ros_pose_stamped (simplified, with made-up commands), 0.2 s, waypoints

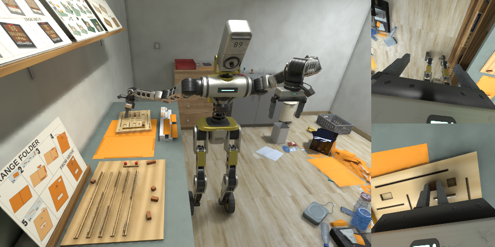R -271 -692 881, 4 -32 -95, -100 -10 0, 17. L 464 156 1226, 0 0 -100, 0 -100 0, 110. Base. Camera 1208 -337 1603, -87 7 -48, 8 100 2
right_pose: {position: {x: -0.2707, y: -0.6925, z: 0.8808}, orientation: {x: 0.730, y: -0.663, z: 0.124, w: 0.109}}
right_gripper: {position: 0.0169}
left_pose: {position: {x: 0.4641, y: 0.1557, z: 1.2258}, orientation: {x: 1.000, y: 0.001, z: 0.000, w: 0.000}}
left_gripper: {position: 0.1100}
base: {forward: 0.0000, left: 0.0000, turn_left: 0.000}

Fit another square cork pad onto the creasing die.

right_pose: {position: {x: -0.2712, y: -0.6929, z: 0.8803}, orientation: {x: 0.731, y: -0.663, z: 0.120, w: 0.108}}
right_gripper: {position: 0.0269}
left_pose: {position: {x: 0.4644, y: 0.1549, z: 1.2256}, orientation: {x: 1.000, y: 0.001, z: 0.000, w: 0.000}}
base: {forward: 0.0007, left: 0.0000, turn_left: 0.000}
